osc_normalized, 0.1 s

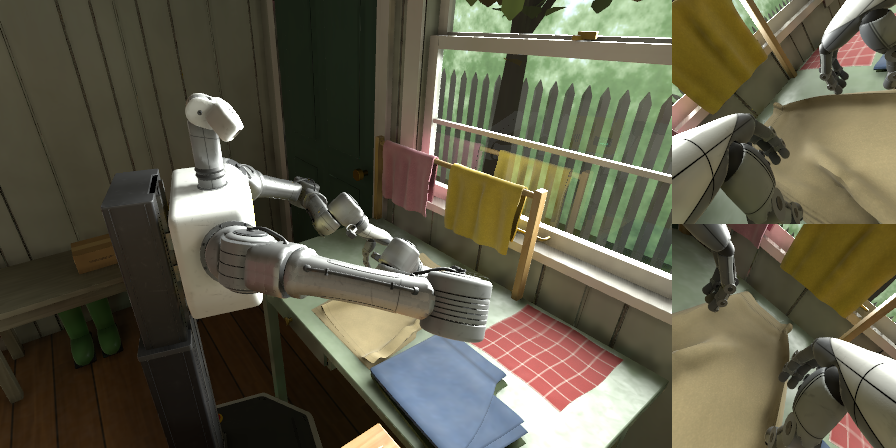R 555 -105 866, 2 1 -100, 93 37 2, 58, tips 13 13 134, 25 88 135, 7 88 135, -12 88 132. L 518 82 879, 1 0 -100, -98 18 -1, 58, tips 13 -14 134, 25 -88 135, 7 -88 135, -11 -89 132. Base. Camera 59 -909 1598, 27 84 -46, 95 -31 -2

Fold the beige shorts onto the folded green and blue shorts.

[0.006, -0.002, -0.020, 0.000, 0.000, 0.000, -0.12, 0.000, 0.000, 0.000, 0.000, 0.000, 0.000, 0.000, 0.000, 0.000, 0.000, 0.000, 0.000, -0.018, 0.001, -0.030, 0.007, -0.002, 0.044, -0.11, 0.000, 0.000, 0.000, 0.000, 0.000, 0.000, 0.000, 0.000, 0.000, 0.000, 0.000, 0.000, 0.000, 0.000, 0.000]
